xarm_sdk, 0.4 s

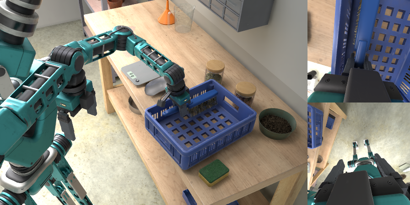R 284 12 354, 0 0 -100, 0 -100 0, 94. L 418 451 74, 10 18 -98, 86 -51 0, 26. Camera 741 -476 1008, -32 67 -67, 90 43 0
right.set_servo_cartesian([284.2, 12.5, 354.0, -179.9, -0.1, -0.1])
right.set_gripper_position(850)
left.set_servo_cartesian([417.9, 450.8, 73.8, -179.8, -12.1, 59.5])
left.set_gripper_position(236)

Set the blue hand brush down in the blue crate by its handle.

right.set_servo_cartesian([283.8, 12.4, 354.1, -179.9, -0.1, -0.1])
left.set_servo_cartesian([417.7, 449.6, 53.2, -179.9, -12.5, 59.4])
left.set_gripper_position(0)
